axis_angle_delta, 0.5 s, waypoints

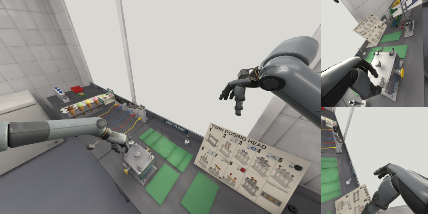R 531 -275 482, 0 0 -100, 100 0 0, 96, tips 17 -13 122, 29 106 123, 6 107 125, -18 107 121. L 515 239 161, 0 0 -100, -24 97 0, 11, tips 17 -27 124, 25 -66 125, 6 -44 74, -13 -40 67. Base. Camera 140 3 718, 83 3 -55, 4 -100 0

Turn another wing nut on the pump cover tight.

right position: 0.0 0.0 0.0
left position: 0.1 -0.1 -1.2; rotation: 0.22 0.29 0.93 0.2; gripper: 0.2; thumb: 0.0 -0.9 -0.2; index: -0.1 0.8 -0.2; middle: 0.0 0.0 -0.1; ring: 0.0 0.0 -0.1
base: 0.0 0.0 0.0
